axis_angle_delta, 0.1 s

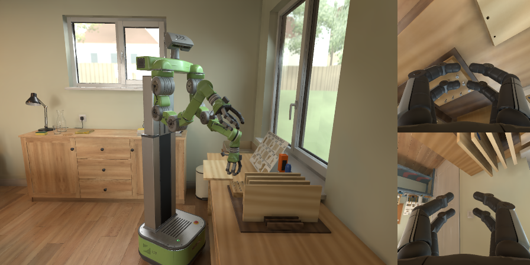R 628 -355 1185, 75 -16 -64, 21 98 0, 36, tips 18 -26 147, 18 26 147, -18 26 147, -18 -26 146. L 512 -41 810, 3 1 -100, 7 100 1, 13, tips 18 16 130, 18 -13 130, -18 -14 130, -18 13 130. Base. Camera 992 -1337 1362, -49 85 -20, 87 50 1

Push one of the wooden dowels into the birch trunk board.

right gripper: 3.6; index: 0.0 0.1 0.0; middle: 0.0 0.1 0.0; ring: 0.0 -0.1 0.0
left position: -1.0 -2.7 -1.4; rotation: -0.16 -0.08 0.98 3.6; gripper: 1.5; thumb: 0.0 -0.1 0.1; index: 0.0 -0.2 0.1; middle: 0.0 -0.1 0.1; ring: 0.0 0.3 0.1
base: 0.0 0.0 0.0
